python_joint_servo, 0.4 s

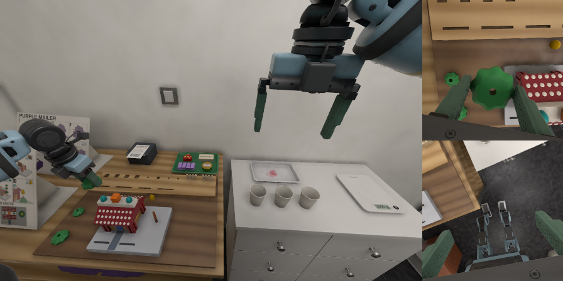R joints 127 18 -72 85 -69 115 -105, 426 -72 441, 0 0 -100, 0 -100 0, 110. L joints 89 85 -73 105 86 -81 14, 423 505 171, 18 -2 -98, -10 -100 0, 57. Torso joints 486. Base. Camera 141 19 580, 82 18 -54, 21 -98 0
right.servo_j([2.216, 0.319, -1.257, 1.485, -1.208, 2.011, -1.833])
right.gripper.move(0.110)
left.servo_j([1.546, 1.488, -1.275, 1.828, 1.507, -1.413, 0.240])
left.gripper.move(0.057)
torso.move(0.486)
base.move(0.000, 0.000, 0.000)

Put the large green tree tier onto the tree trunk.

right.servo_j([2.221, 0.319, -1.255, 1.484, -1.207, 2.013, -1.831])
left.servo_j([1.710, 1.380, -1.299, 2.033, 1.487, -1.595, 0.851])
left.gripper.move(0.049)
torso.move(0.485)
